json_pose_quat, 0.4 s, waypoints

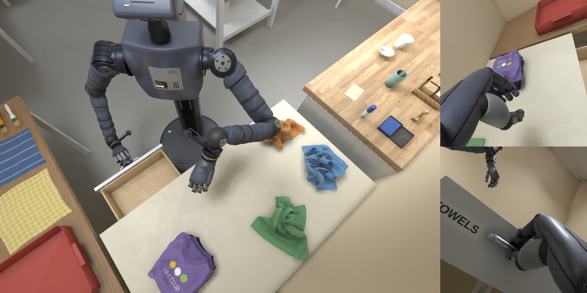R 343 -259 715, 70 63 -34, 23 26 94, 0, tips 15 39 124, 20 51 125, 5 50 124, -13 51 122, -29 51 110. L 505 140 1022, 10 -13 -99, -93 35 -14, 25, tips 15 -27 124, 21 -67 125, 4 -66 125, -13 -67 122, -28 -69 110. Base. Camera 695 225 1839, -38 0 -92, -3 100 2
{"right": {"position": [0.343, -0.259, 0.715], "rotation": [0.242, 0.317, 0.756, 0.519], "gripper": 0.000, "thumb": [0.015, 0.039, 0.124], "index": [0.020, 0.051, 0.125], "middle": [0.005, 0.050, 0.124], "ring": [-0.013, 0.051, 0.122], "little": [-0.029, 0.051, 0.110]}, "left": {"position": [0.505, 0.140, 1.022], "rotation": [0.001, -0.566, 0.820, -0.083], "gripper": 0.025, "thumb": [0.015, -0.027, 0.124], "index": [0.021, -0.067, 0.125], "middle": [0.004, -0.066, 0.125], "ring": [-0.013, -0.067, 0.122], "little": [-0.028, -0.069, 0.110]}, "base": [0.000, 0.000, 0.000]}

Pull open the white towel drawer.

{"right": {"position": [0.332, -0.270, 0.716], "rotation": [0.238, 0.320, 0.754, 0.522], "thumb": [0.020, 0.072, 0.106], "index": [0.019, 0.031, 0.116], "middle": [0.005, 0.046, 0.121], "ring": [-0.012, 0.046, 0.120], "little": [-0.027, 0.047, 0.108]}, "left": {"position": [0.504, 0.139, 1.022], "rotation": [0.002, -0.564, 0.822, -0.081], "thumb": [0.015, -0.026, 0.124], "middle": [0.004, -0.067, 0.125]}, "base": [0.001, 0.000, 0.000]}
